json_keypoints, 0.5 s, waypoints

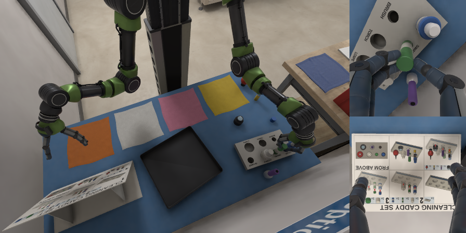R 390 -656 1057, 55 0 -83, -8 100 -5, 126, tips 0 -75 146, 12 74 147, -12 74 147. L 723 275 938, -2 -2 -100, 88 47 -2, 16, tips 0 15 144, 12 -19 146, -12 -17 146. Base. Camera 765 -294 1738, -44 15 -88, 37 93 -3
{"right": {"points": [323.3, -656.6, 1156.9, 395.4, -729.0, 1060.4, 383.9, -583.5, 1053.3], "thumb": [0.0, -74.9, 145.6], "index": [11.5, 73.6, 146.7], "middle": [-11.5, 73.6, 146.7]}, "left": {"points": [725.1, 277.6, 1057.5, 739.0, 283.6, 937.1, 707.2, 266.9, 938.0], "thumb": [0.0, 15.0, 143.5], "index": [11.5, -18.8, 145.6], "middle": [-11.5, -17.2, 145.8]}, "base": [0.0, 0.0, 0.000]}

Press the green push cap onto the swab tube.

{"right": {"points": [323.2, -656.4, 1156.9, 395.3, -728.8, 1060.5, 383.9, -583.3, 1053.4]}, "left": {"points": [725.0, 277.8, 1064.3, 732.3, 280.5, 944.1, 713.7, 270.7, 944.6], "thumb": [0.0, -5.1, 134.4], "index": [11.5, -2.4, 140.0], "middle": [-11.5, -0.7, 139.7]}, "base": [0.1, 0.0, 0.000]}
